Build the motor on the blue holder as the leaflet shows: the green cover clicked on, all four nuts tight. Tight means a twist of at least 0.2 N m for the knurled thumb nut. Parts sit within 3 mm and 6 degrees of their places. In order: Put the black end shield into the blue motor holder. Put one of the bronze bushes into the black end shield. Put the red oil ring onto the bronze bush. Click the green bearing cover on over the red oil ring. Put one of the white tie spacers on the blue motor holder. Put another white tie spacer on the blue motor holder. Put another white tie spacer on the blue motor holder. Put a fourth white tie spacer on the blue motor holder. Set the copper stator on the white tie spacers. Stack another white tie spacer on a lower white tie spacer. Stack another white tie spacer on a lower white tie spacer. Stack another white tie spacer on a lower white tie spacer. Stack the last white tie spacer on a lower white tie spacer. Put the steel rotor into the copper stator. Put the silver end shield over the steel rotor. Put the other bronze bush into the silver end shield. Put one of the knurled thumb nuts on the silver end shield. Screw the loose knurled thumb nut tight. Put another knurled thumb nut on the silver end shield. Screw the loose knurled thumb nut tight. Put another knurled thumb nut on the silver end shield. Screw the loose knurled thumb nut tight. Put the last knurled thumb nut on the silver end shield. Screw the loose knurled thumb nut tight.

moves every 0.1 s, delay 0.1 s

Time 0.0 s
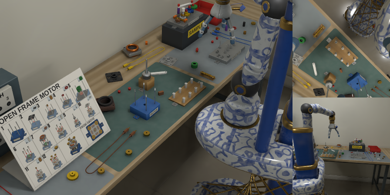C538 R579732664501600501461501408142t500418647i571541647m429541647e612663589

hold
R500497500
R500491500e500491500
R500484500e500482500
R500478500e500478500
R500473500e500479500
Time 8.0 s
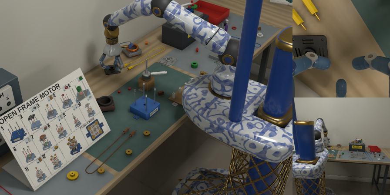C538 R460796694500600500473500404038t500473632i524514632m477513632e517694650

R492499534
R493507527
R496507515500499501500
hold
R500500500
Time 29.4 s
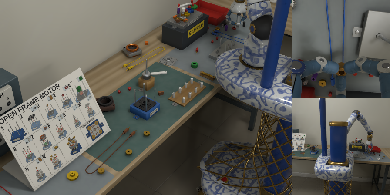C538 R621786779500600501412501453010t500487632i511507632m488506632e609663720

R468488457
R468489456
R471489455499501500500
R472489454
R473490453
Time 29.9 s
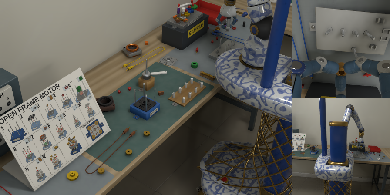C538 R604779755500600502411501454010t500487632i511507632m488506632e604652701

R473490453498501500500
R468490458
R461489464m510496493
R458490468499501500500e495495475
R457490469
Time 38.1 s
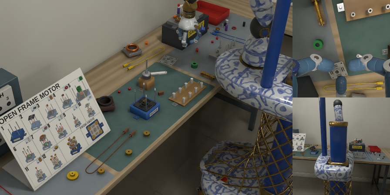C538 R552767704500600500401500483026t500479632i518510633m482510633e600645672

R530502544500503500500
R530502544500504499500
R530502544501504499500
R530502543501503500500
R529503543501503500500
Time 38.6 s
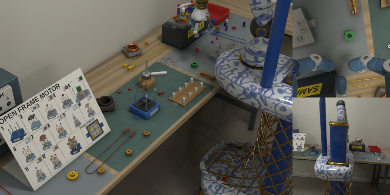C538 R569768728500600499401499489026t500479632i518510633m482510633e601646681

R529504544501504500500
R529504544501504499500e493508521
R530504544501503499500e493510523
R530504544501503500500e496511526
R530505545501503500500
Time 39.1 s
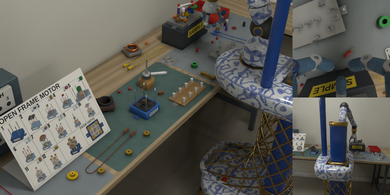C538 R586770752500600500400500496026t500479632i518510633m482510633e598651695

R530506544501503500500
R529506543501504500500
R530506543501504500500
R530507543501503500500
R530509543501503500500
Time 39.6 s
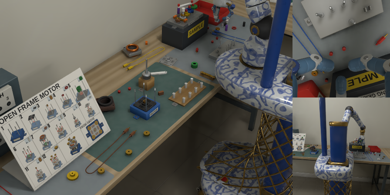C538 R601774774500600499400500501026t500479632i518510633m482510633e599658709

R529510543501504500500
R529511543501504500500
R529512543501503500500e509529532
R528514542501503500500
R527517542501504499500
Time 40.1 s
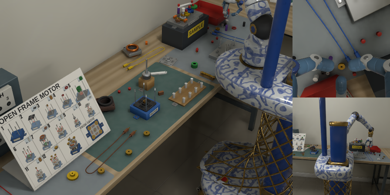C538 R619781800500600499400500508026t500479632i518510633m482510633e606676731

R527522540502503500500
R525527537502503500500
R517533526501503500500
R509535515501502500500
R503522507
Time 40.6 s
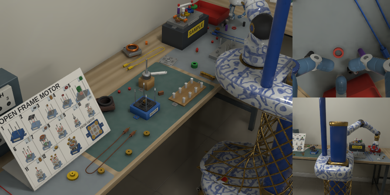C538 R630797816500600499401500514026t500479632i518510633m482510633e615697745

hold
R499500500501501500500
hold
hold
R500515501t500497500i502502500m497502500
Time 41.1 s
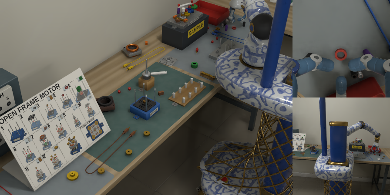C538 R630798816500600500401500515026t500479632i518510633m482510633e615698745

R500529501t500494500i505503500m494503500
R500529501m495503500
R500521501
R500511500
hold
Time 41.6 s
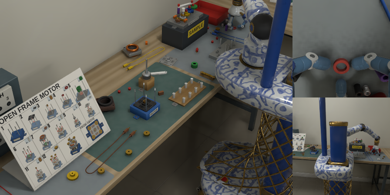C538 R630810817500600500401500515037t500473632i523513633m477513633e616706747

hold
hold
hold
R500502500
R500504500
R500505500
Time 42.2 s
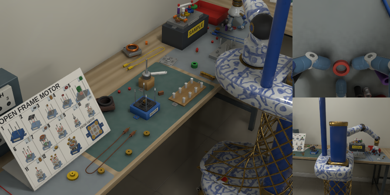C538 R630811817500600500401500514038t500473632i523513633m477513633e616707748

R500504500
R500499500
R500499500t500500501
hold
hold
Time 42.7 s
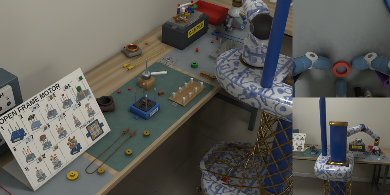C538 R630812817500600500401500515038t500473633i523513632m477513633e616707748

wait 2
Rt500504500i497499500m503498500
Rt500505500i496498500m504498500
Ri496498500m504498500
R500501500t500503500i496497500m504498500
Rt500503500i496498500m504497500
Ri496498500m504497500
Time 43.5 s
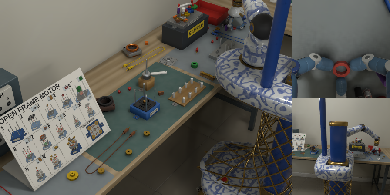C538 R630812817500600500401500515027t500479633i519511632m481511633e616707748

Rt500503500i496498500m504498500
Rt500500499i498499499m503499499
Rt500504497i493496495m507496495
Rt500508494i488493491m512493491
Rt500509495i487493491m513493491
Ri488494492m512494492
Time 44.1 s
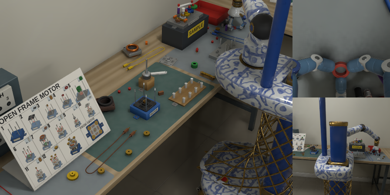C538 R630812817500600500401500515021t500481631i516509631m484508631e616707748

hold
hold
R500490500
R499478498
R495467492500498500500
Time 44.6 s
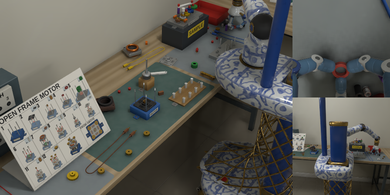C538 R630809817500600500401500515021t500481632i516509631m484509631e616706748

R490461485500497500500
R482463474500497500500
R476468465500497500500
R473474459499497500500
R471478457499496500500e479463469
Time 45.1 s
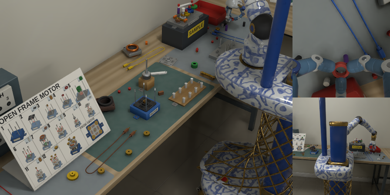C538 R621790804500600502400500509021t500481632i516509631m484509631e610684738

R470482456499496500500i489493492e480467468
R469485455498497499500
R470486454498497499500
R469488454499496500500
R469489454499496500500
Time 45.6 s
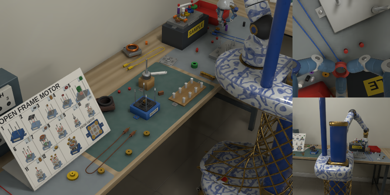C538 R603781778500600502400500502021t500481632i516509631m484509631e600662716

R469490455498497500500
R469492454498497500500
R469492454499496500500
R469493454499496500500
R469494455499497500500e495488469
